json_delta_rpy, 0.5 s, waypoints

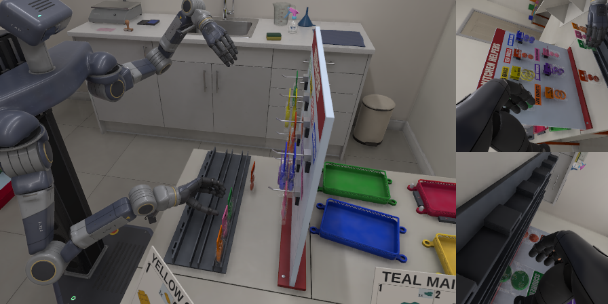R 544 -61 72, 93 0 -37, 0 100 0, 64, tips 14 7 125, 21 86 126, 4 86 125, -13 86 121, -28 88 109. L 501 341 382, 60 0 -80, -30 93 -22, 64, tips 15 -7 125, 21 -86 126, 4 -86 125, -12 -86 122, -27 -89 109. Base. Camera 705 -726 788, -15 78 -60, 98 18 0

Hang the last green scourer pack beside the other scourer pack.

{"right": {"position": {"x": 33.7, "y": 0.1, "z": -16.9}, "rotation": {"roll": 0.4, "pitch": 0.1, "yaw": -0.4}, "thumb": {"thumb_x": 0.0, "thumb_y": -0.1, "thumb_z": 0.0}, "index": {"index_x": 0.0, "index_y": -0.1, "index_z": 0.1}, "middle": {"middle_x": 0.0, "middle_y": 0.0, "middle_z": 0.1}, "ring": {"ring_x": 0.0, "ring_y": -0.4, "ring_z": 0.0}, "little": {"little_x": 0.7, "little_y": -0.2, "little_z": 0.0}}, "left": {"position": {"x": 0.3, "y": 0.0, "z": -0.2}, "thumb": {"thumb_x": 0.1, "thumb_y": -0.1, "thumb_z": 0.0}, "index": {"index_x": 0.0, "index_y": -0.2, "index_z": 0.0}, "middle": {"middle_x": 0.1, "middle_y": 0.4, "middle_z": 0.0}, "ring": {"ring_x": 0.0, "ring_y": -0.2, "ring_z": 0.0}}, "base": {"forward": 0.0, "left": 0.1, "turn_left": 0.0}}
